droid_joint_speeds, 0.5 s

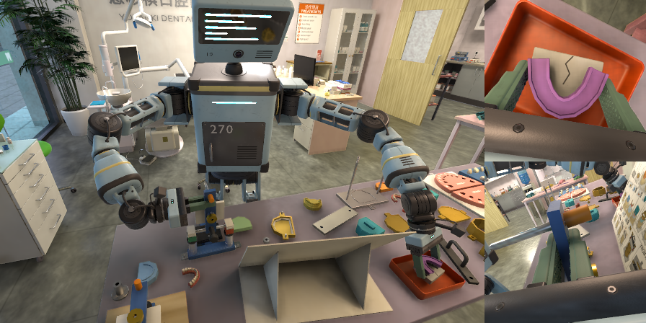R joints 100 34 -121 75 21 70 64, 480 -74 228, -25 97 1, 96 25 -12, 11. L joints 97 55 -119 57 88 -38 37, 586 592 46, 41 22 -89, 45 -89 -1, 77. Torso joints 505. Base. Camera 1057 -15 678, -87 5 -48, 4 100 2

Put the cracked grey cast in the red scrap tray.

[-0.01, -0.01, 0.00, -0.02, 0.00, 0.00, 0.00, 0.91, -0.14, -0.08, 0.02, -0.14, 0.07, 0.09, -0.06, 0.33, 0.001, 0.000, 0.000, 0.000]
